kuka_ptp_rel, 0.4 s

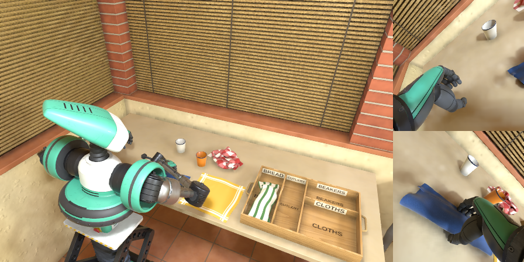R joints 53 25 -74 103 18 -81 72, 478 -1 818, -1 1 -100, 100 0 -1, 68, tips 15 6 125, 21 89 126, 4 90 125, -13 87 122, -27 87 110. L joints 26 60 -20 118 45 -76 36, 497 290 940, 0 -1 -100, -100 -2 0, 38, tips 15 -20 124, 21 -73 125, 4 -74 126, -12 -74 121, -28 -76 109. Torso joints 273. Base. Camera -548 -716 1915, 76 38 -54, 44 -90 -1

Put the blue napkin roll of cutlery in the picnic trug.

R: PTP_REL {A1 -0.20, A2 0.10, A3 -0.09, A4 -0.05, A5 -0.19, A6 0.22, A7 0.08}
R: GRIP(75.8)
R: SET_thumb({thumb_x 0.0, thumb_y -2.8, thumb_z -0.5})
R: SET_index({index_x 0.0, index_y 2.2, index_z 0.0})
R: SET_middle({middle_x 0.0, middle_y 1.6, middle_z 0.0})
R: SET_ring({ring_x 0.0, ring_y 3.7, ring_z 0.0})
R: SET_little({little_x 0.6, little_y 2.6, little_z -0.1})
L: GRIP(37.8)
